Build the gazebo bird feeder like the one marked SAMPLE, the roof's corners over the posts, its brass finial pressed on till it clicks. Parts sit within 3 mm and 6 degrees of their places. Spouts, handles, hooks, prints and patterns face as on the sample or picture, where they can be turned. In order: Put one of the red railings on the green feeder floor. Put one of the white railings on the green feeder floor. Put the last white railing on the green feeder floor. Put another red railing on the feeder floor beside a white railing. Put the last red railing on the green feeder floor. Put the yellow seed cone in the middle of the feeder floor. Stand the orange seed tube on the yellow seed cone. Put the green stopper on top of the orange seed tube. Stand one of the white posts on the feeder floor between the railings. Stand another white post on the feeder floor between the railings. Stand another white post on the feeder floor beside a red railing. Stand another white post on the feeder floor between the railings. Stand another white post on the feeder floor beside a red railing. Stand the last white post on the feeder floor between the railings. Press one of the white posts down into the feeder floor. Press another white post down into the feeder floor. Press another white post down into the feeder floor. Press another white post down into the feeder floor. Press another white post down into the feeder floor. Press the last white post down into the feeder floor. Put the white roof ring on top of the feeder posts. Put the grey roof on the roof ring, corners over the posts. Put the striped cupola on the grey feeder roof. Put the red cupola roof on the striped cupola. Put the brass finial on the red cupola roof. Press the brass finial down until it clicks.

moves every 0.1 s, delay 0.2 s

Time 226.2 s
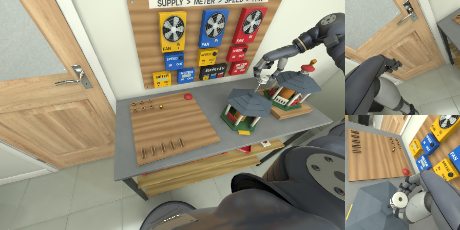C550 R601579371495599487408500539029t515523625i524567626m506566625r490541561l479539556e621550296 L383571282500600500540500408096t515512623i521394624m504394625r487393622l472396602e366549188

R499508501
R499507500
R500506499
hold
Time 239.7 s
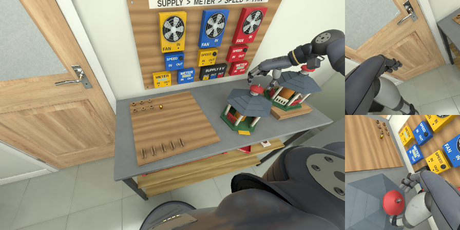C550 R600587372502600505415499553063t515505624i524583625m506582626r490541562l478539556e627548282 L383571282500600500540500408096t515512623i521394624m504394625r487393622l472396602e366549188

R455512490t500513500i500488500m500488500
R450518492t500511500i500495500
R449520495t500499500i500499500m500499500
R448521500499500501500t500500499i500498500m500497499r500500498l500500499
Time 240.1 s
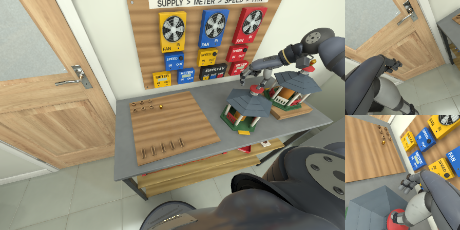C550 R586587369502600504415500553045t515515625i524575625m506575626r490540566l479539559e627548281 L383571282500600500540500408096t515512623i521394624m504394625r487393622l472396602e366549188

R449521504t499502500i500497500m500498500r499500500l500499500
R449522507t500503500i500499500m500498500r499500500
R449521509t500503500i500499500m500499500r500500499l500500499
R449521511500500501500t500501500i500499500r501500500l500501500
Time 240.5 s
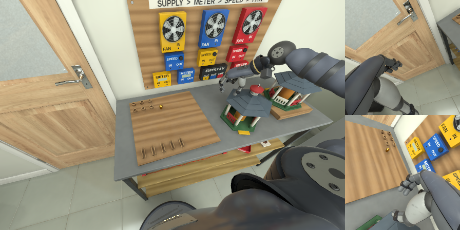C550 R563596369502600503415500553039t515518624i524572625m506571625r490540565l479539559e624549288 L383571282500600500540500408096t515512623i521394624m504394625r487393622l472396602e366549188

R450521512t500503500i500498500r500500499l500501499
R451521513499500500500t500502500i499500500m500501500r500500501l500500501
R451520514i500501500e471510536
R451521514i500501500e468511534
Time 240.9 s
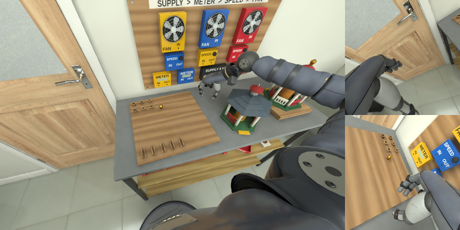C550 R541606373501600502415499553035t515521624i524571625m506571625r490540565l479539559e617555303 L383571282500600500539500408096t515512623i521394624m504394625r487393622l472396602e366549188

R451520514e467512531
R451522513500501501500
R451521515
R451522515
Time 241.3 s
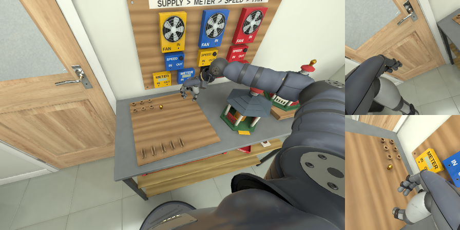C550 R520615380501600501415500553034t515522624i524572625m506572625r490540566l479539559e603560318 L383571282500600500540500408096t515512623i521394624m504394625r487393622l472396602e366549188

R451522514500500500500
R452523513
R455522513500500501500
R466519510
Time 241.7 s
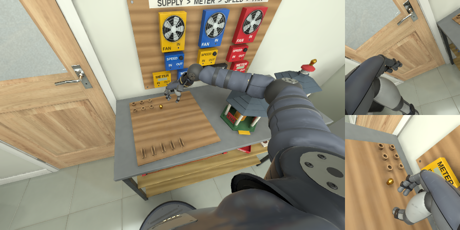C550 R499624386501600501416500554034t515522624i524572625m506572625r490540566l479539559e585567330 L383571282500600500540500408096t515512623i521394624m504394625r487393622l472396602e366549188

R479514507500500500500
R491508503
hold
R501500500
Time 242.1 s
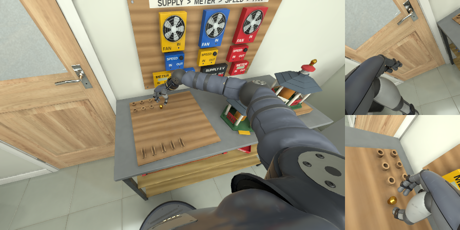C550 R484632391500600500416500554034t515522624i524572625m506572625r490540566l479539559e570572335 L384571282500600500540500408096t515512623i521394624m504394625r487393622l472396602e366549188

hold
R500501500
R500507500
R500513500
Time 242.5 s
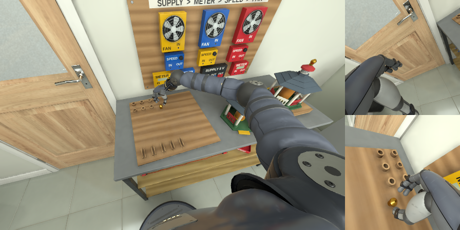C550 R483633391500600500416500554034t515522624i524572625m506572625r490540566l479539559e568572335 L383571282500600500539500408096t515512623i521394624m504394625r487393622l472396602e366549188

R500515500500501500500
R500514500t500504500i500496500m500496500
R500510500i500495500m500495500e498501500
R500505500t500504500i500495500m500495500
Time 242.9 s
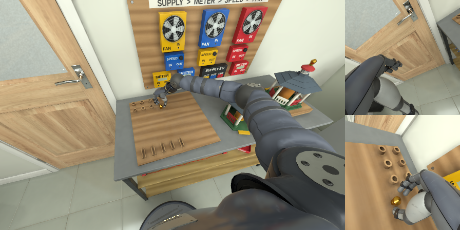C550 R483638391500600500416500554034t515522624i524571625m506571625r490540566l479539559e568574334 L383571282500600500540500408096t515512623i521394624m504394625r487393622l472396602e366549188

Rt500504500i500495500m500495500
Rt500504500i500495500m500495500
Rt500504500i500495500m500495500
Rt499504500i500495500m500495500
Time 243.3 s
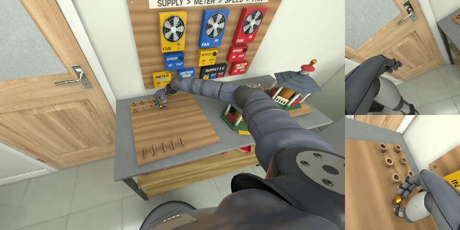C550 R483640391500600500416500554022t516528624i524565626m506565625r490540566l479539559e567575334 L383571282500600500540500408096t515512623i521394624m504394625r487393622l472396602e366549188

Rt499499500i500499500m501495500
Rt500499500m501495500
R500499500t501505499i499497499m500499499r500500499
R501490500r500500498l500500498
